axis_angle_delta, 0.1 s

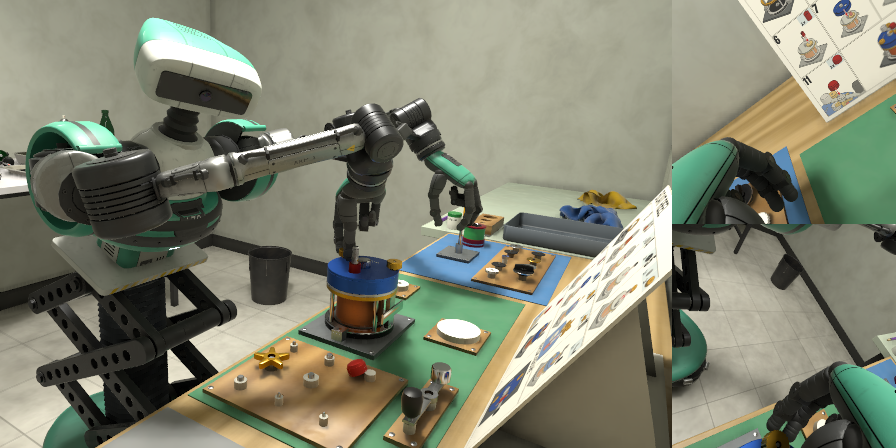R 547 -10 117, 0 0 -100, -62 79 0, 18, tips 15 29 125, 24 62 126, 6 62 125, -10 40 66, -22 39 59. L 637 236 131, 0 0 -100, -100 -9 0, 29, tips 15 -24 124, 24 -69 125, 6 -69 125, -10 -40 66, -22 -40 59. Base. Camera 923 -683 356, -49 83 -25, 85 52 5

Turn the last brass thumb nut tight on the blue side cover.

right position: 0.0 -0.1 0.0; rotation: -0.03 -0.03 -1.00 12.0; gripper: 0.2; thumb: 0.1 1.5 -0.5; index: -0.2 -0.7 -0.3; middle: -0.1 -0.5 -0.3; ring: 0.0 0.1 -0.2; little: 0.1 0.0 -0.2
left position: -0.1 -0.1 0.1; gripper: 2.9; thumb: 0.0 0.1 0.1; index: 0.0 0.0 0.0; middle: -0.1 0.0 0.1; ring: 0.0 0.0 0.0; little: 0.1 0.0 -0.1
